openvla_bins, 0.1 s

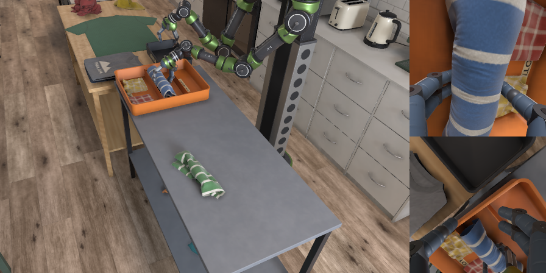R -225 -564 1993, -19 73 66, 97 25 0, 59, tips 0 -38 145, 12 38 147, -12 38 146. L -252 -321 1910, -43 80 42, -77 -8 -63, 61, tips 0 38 145, 12 -39 147, -12 -41 147. Base. Camera 1083, 5 -75 -65

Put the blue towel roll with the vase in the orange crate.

128 128 128 128 128 128 120 128 128 128 128 128 128 128 128 128 129 129 130 128 131 125 93 128 128 128 128 128 128 128 128 128 128 128 128
